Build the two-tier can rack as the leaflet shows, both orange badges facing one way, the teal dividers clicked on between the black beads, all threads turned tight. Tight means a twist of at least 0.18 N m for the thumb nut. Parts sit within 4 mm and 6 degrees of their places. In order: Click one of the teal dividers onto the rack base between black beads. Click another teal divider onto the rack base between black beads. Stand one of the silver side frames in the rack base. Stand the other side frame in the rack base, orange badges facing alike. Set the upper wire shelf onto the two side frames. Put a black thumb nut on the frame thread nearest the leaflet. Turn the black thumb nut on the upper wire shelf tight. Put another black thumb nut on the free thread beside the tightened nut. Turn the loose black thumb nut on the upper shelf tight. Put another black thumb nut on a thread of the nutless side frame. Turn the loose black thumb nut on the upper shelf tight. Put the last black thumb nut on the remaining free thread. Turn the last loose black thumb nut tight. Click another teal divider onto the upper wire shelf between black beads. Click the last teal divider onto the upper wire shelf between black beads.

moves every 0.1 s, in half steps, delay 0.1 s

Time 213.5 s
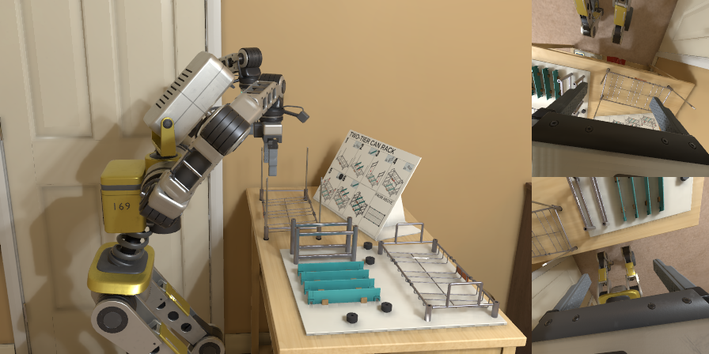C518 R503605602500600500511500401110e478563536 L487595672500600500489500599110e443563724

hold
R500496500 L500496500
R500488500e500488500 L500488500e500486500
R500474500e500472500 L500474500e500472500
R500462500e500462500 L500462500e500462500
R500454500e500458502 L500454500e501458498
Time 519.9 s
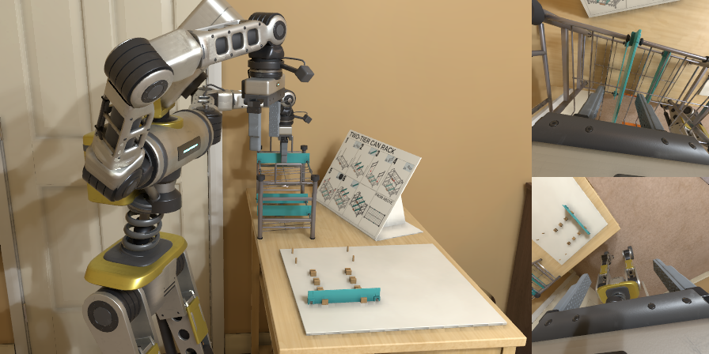C518 R499566519500600500470500405110e450525468 L515633722500600500504500400055e450577691

L515436453
L524436422e502494500
L532456395e506502500
L535478378500498500500e517506502
L538486373
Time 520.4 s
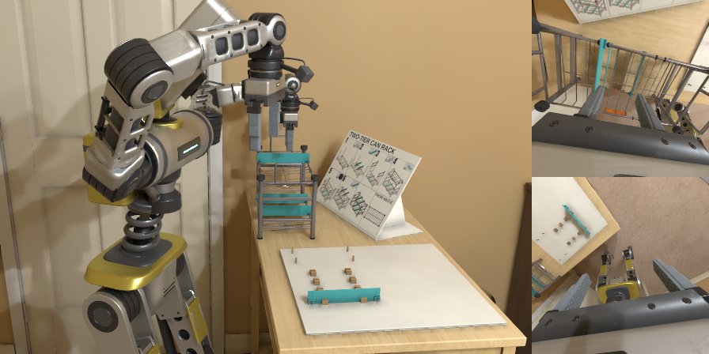C518 R499566519500600500470500405110e450525468 L520618706500600501504501400055e451575691

L540490370498498500500
L540494370
L538496371498498500500
L538500371
L538510373
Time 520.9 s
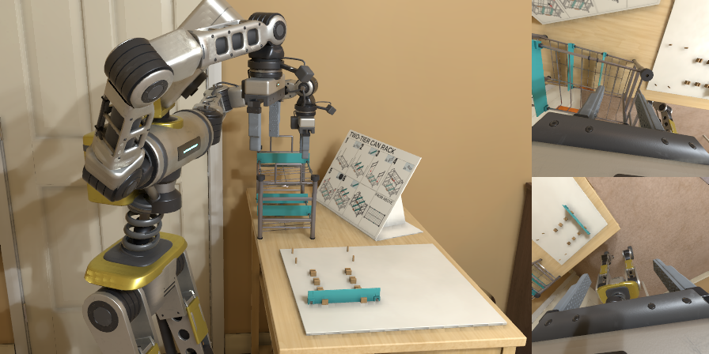C518 R499566519500600500470500405110e450525468 L531616671500600501506501400055e463576691

L537522375500498500500
L535532378
L535540378498498500500
L537542377498498500500
L536544380e596522445
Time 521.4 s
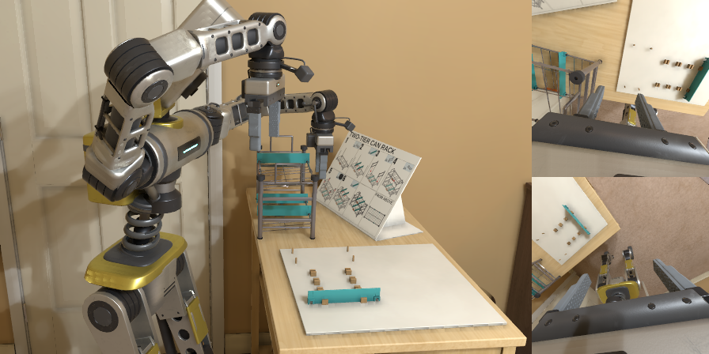C518 R499566519500600500470500405110e450525468 L541622637500600501507501400055e489580685

L536544382e589518436
L536542380500498498500
L535542378
L536544380500498500500
L536542382
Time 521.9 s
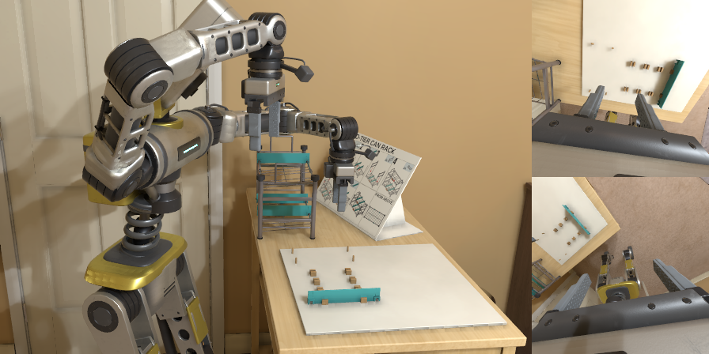C518 R499566519500600500470500405110e450525468 L551634604500600501509501400055e515587665

L534542380498498499500
L533542383498498499500
L533540391
L529534408
L523524435
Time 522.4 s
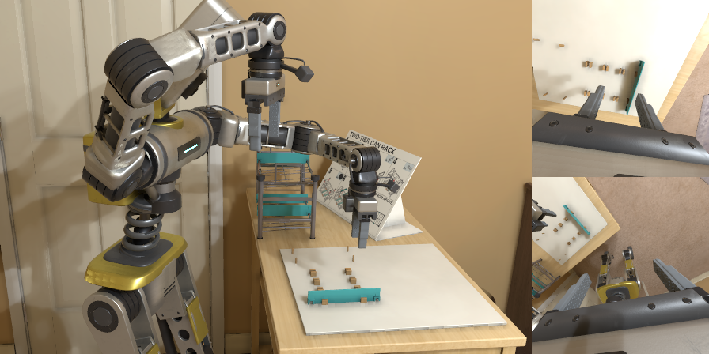C518 R499566519500600500470500405110e450525468 L561646572499600500510501401055e529593636

L515516461
L506506484
L501502498
hold
hold
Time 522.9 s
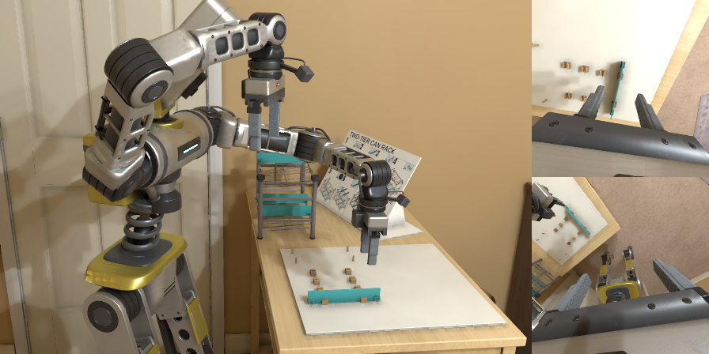C518 R499566519500600500470500405110e450525468 L564649562500600500510500401055e531595625

hold
L485518498500498500472
L466540496
L449566494500498500500
L441582496
